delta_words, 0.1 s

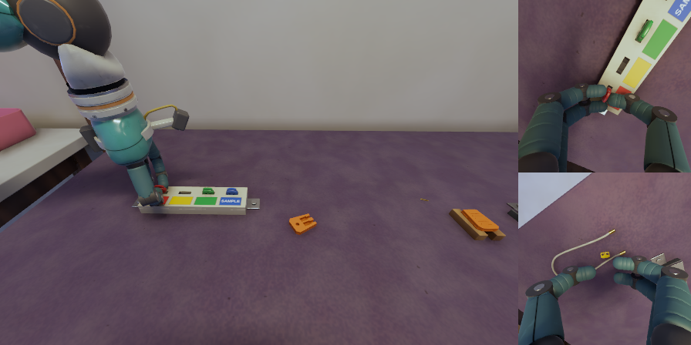R 513 204 98, 0 100 0, -89 0 46, 22, tips 0 -20 130, 12 18 130, -12 19 130. L -171 225 252, 3 99 11, 40 8 -91, 0, tips 0 12 129, 12 -6 131, -12 -3 130. Base. Head 0 36. Camera 242, 0 59 81, 100 0 0

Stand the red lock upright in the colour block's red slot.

R right 0t500499500i500500500m500500500 L right 0 open 3t500503500i500497500m500497500 B500500500 E500499
